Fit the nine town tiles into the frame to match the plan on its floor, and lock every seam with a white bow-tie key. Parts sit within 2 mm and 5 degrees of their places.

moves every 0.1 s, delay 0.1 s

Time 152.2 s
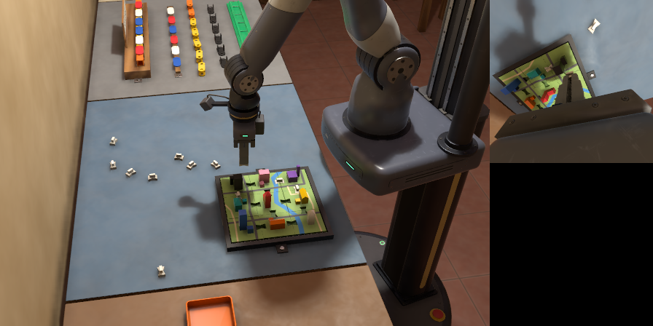C540 R498711500499600500493500600004e534577512

R507515494500493499500
R502520498500498500500
R500521500
R500519501
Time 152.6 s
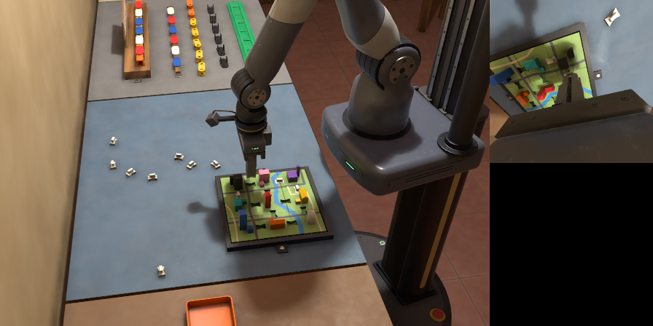C540 R500718497500600500483500599004e530580508

R500512501
hold
hold
hold
hold
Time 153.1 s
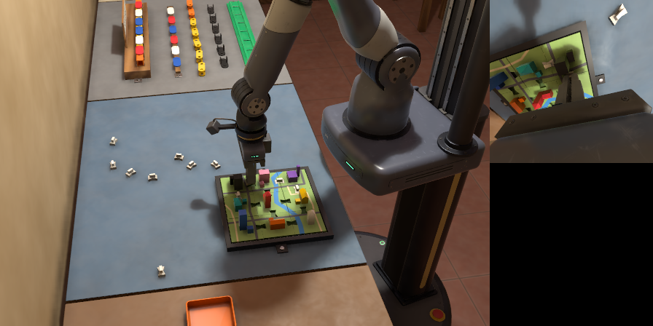C540 R500722497500600500484500599004e525583506

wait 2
R501500501
R501501501
R501503501
R501504500
R501505500
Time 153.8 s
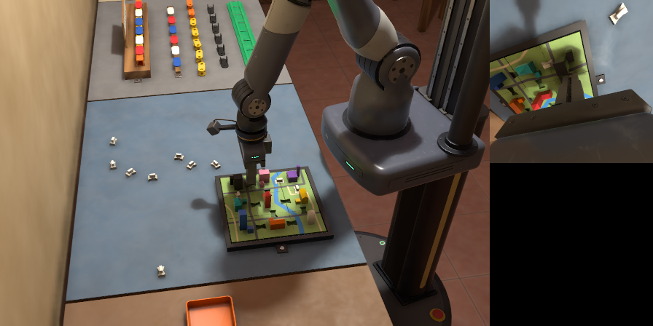C540 R500723497500600500484500599004e525584506

R500505501
R500504501
hold
hold
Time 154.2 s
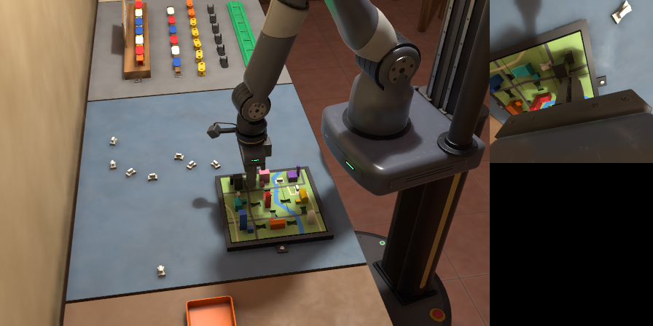C540 R500725497500600500484500599004e523585505

R500500500500500500510
hold
R501500501
hold
